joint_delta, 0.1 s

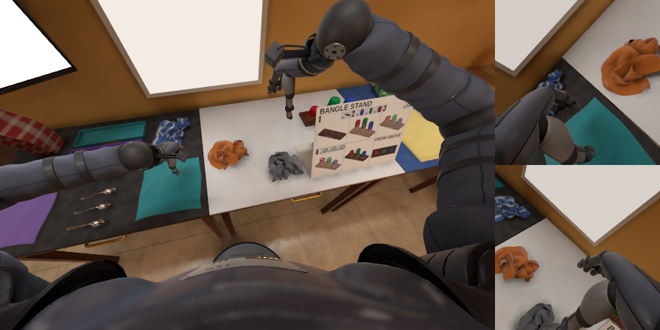R joints 84 43 -65 118 65 -89 53, 511 -117 1132, 1 1 -100, 96 29 1, 96, tips 15 -11 124, 21 104 125, 4 105 125, -12 105 122, -28 103 103. L joints 70 65 -95 126 32 -62 74, 469 235 903, 0 0 -100, -100 6 0, 62, tips 15 -8 124, 21 -86 125, 4 -86 125, -12 -86 122, -27 -86 110. Torso joints 733. Base. Head -3 58. Camera 119 -4 1430, 53 -3 -85, -5 -100 0

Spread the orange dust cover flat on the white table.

R464500480545438521537481t500513501i500488501m500487500r500487500l500493503 L500500500500500500500499t500500500i500500500m500500500r500500500l499497499 B500500500
